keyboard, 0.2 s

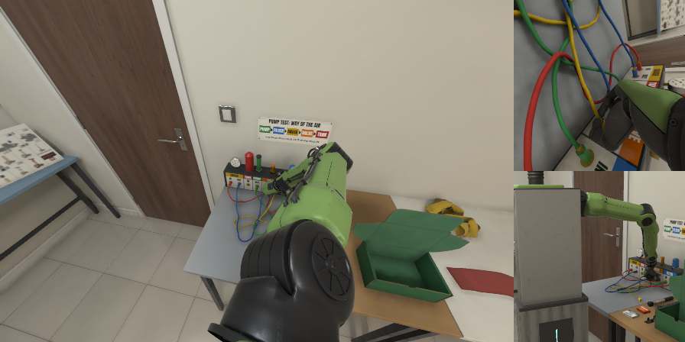R 97 695 652, 35 76 55, -94 31 16, 0, tips 21 34 106, 20 53 107, 6 43 66, -10 41 57. Base. Head -69 40. Camera 734, 0 64 77, 100 0 0

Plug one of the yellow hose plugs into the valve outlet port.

> a2 f3 s5 k1 l2 middle 0 0 -1
